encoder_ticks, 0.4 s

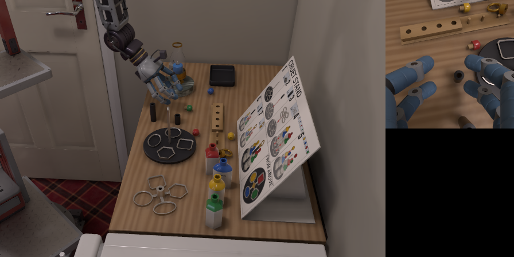R joints -78 59 114 58 -39 79, 398 539 107, 62 31 -73, 47 -88 2, 35, tips 18 -26 147, 18 26 147, -18 26 147, -18 -26 147. Torso joints 595. Base. Camera 1194 -200 827, -54 56 -62, 72 69 0
1157,2723,3340,2713,1600,2949,35,18,-26,147,18,26,147,-18,26,147,-18,-26,147,595,0,0,2048

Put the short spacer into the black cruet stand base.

1152,2773,3314,2741,1552,3009,36,18,-26,147,18,27,147,-18,27,147,-18,-26,147,595,0,0,2048
